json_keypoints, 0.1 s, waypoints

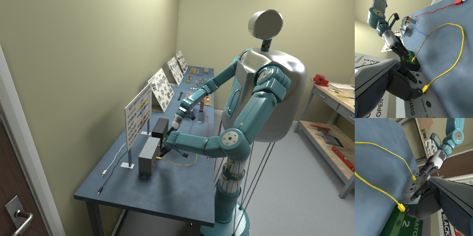R 450 15 97, 46 0 -89, 12 99 7, 10, tips 15 29 124, 16 65 125, 7 43 71. L 461 191 95, 43 -5 -90, -3 100 -7, 9, tips 15 -29 125, 16 -64 125, 7 -43 72. Base. Camera 333 1012 770, 7 -88 -48, -99 -12 8
{"right": {"points": [395.7, 14.5, 203.4, 448.6, 0.3, 95.6, 452.2, 29.6, 97.6], "thumb": [15.2, 29.0, 124.3], "index": [15.8, 64.7, 125.0], "middle": [6.6, 42.6, 71.5]}, "left": {"points": [409.6, 196.8, 203.6, 460.9, 205.3, 94.4, 461.8, 176.2, 96.5], "thumb": [15.1, -29.2, 124.7], "index": [15.5, -64.0, 124.9], "middle": [6.7, -42.8, 72.0]}, "base": [0.0, 0.0, 0.000]}

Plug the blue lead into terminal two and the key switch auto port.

{"right": {"points": [382.1, 12.8, 214.9, 434.5, -1.3, 106.8, 438.1, 29.1, 108.9], "thumb": [15.3, 29.2, 124.3], "index": [15.7, 65.0, 124.8], "middle": [6.6, 42.7, 73.0]}, "left": {"points": [404.6, 186.0, 206.4, 453.7, 200.7, 96.9, 457.9, 171.7, 98.8], "thumb": [15.0, -29.4, 124.2], "index": [15.4, -63.6, 124.9], "middle": [6.1, -43.4, 73.8]}, "base": [-0.2, -0.3, 0.000]}
